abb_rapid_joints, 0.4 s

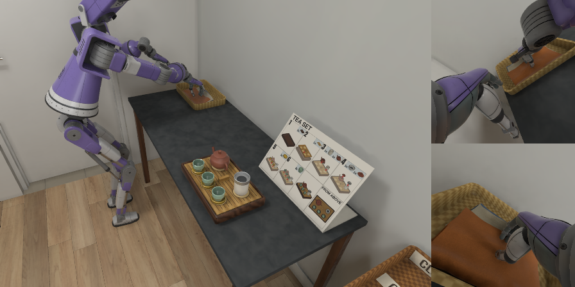R joints 86 -5 -85 46 24 -57 71, 630 87 786, 5 0 -100, 100 -1 5, 27, tips 15 27 124, 21 69 125, 4 69 125, -13 69 121. L joints 36 45 -16 130 30 -87 37, 451 233 907, 0 0 -100, -100 0 0, 96, tips 15 12 123, 21 -106 124, 4 -107 125, -13 -107 121. Torso joints 441. Base. Camera -65 -1518 1636, 38 72 -59, 89 -45 3
T_ROB_R: MoveAbsJ [85.7,-5.5,-84.8,46.3,24.5,-56.8,70.8], vmax, fine, tool0;
T_ROB_R: g_MoveTo 27.1;
T_ROB_R: Set_thumb [15.4,26.9,124.0];
T_ROB_R: Set_index [21.0,68.8,125.0];
T_ROB_R: Set_middle [4.1,69.1,124.7];
T_ROB_R: Set_ring [-12.8,69.2,121.4];
T_ROB_L: MoveAbsJ [36.3,45.1,-15.6,129.6,30.3,-87.4,36.8], vmax, fine, tool0;
T_ROB_L: g_MoveTo 96.0;
T_ROB_L: Set_thumb [15.2,12.2,123.0];
T_ROB_L: Set_index [21.2,-105.6,124.3];
T_ROB_L: Set_middle [3.8,-106.5,125.2];
T_ROB_L: Set_ring [-13.0,-106.8,121.3];
Set_torso [441.2];
Set_base [0.0,0.0,0.0];

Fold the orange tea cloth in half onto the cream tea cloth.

T_ROB_R: MoveAbsJ [86.0,-7.0,-84.4,42.5,25.1,-54.9,69.3], vmax, fine, tool0;
T_ROB_R: g_MoveTo 37.5;
T_ROB_R: Set_thumb [14.4,18.9,124.0];
T_ROB_R: Set_index [20.9,72.0,125.9];
T_ROB_R: Set_middle [4.2,70.6,124.6];
T_ROB_R: Set_ring [-12.8,70.7,121.4];
T_ROB_L: Set_thumb [15.0,11.7,123.3];
T_ROB_L: Set_index [21.1,-105.3,124.4];
T_ROB_L: Set_middle [3.8,-106.7,125.2];
T_ROB_L: Set_ring [-13.0,-106.9,121.3];
Set_base [0.1,-0.1,0.0];
